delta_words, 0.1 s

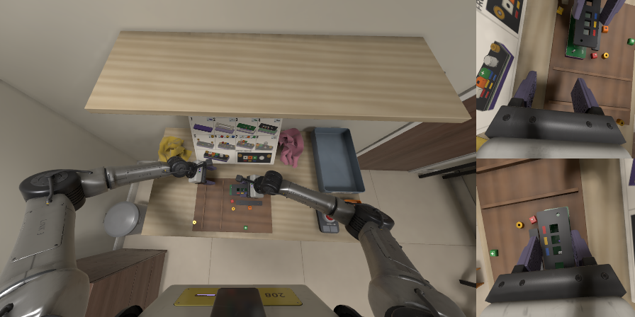R 31 754 137, -58 82 1, 0 0 100, 51. L -126 733 197, 67 74 -2, -3 0 -100, 62. Base. Head 0 69. Camera 832, 0 93 36, 100 0 0

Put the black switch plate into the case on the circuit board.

R right 16 away 20 cw 1 close 5 L left 1 tipaway 0 B500500500 E500500
